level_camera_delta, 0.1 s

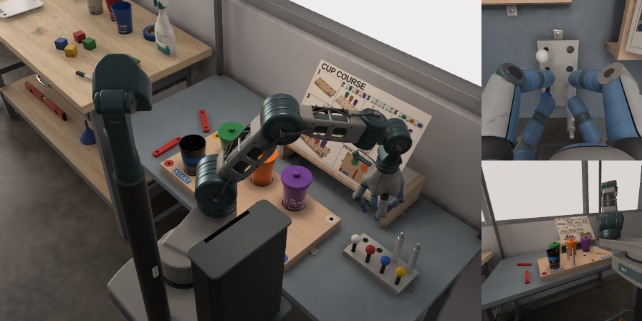R 375 1069 962, -1 100 0, 100 1 -6, 32, tips 0 -25 158, 25 0 157, 0 25 157, -26 0 157. Base. Camera 1226, 0 68 74, 100 0 0

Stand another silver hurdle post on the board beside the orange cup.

R544507470500500499501t500500500i500500500m500501500r500500500 B500500500
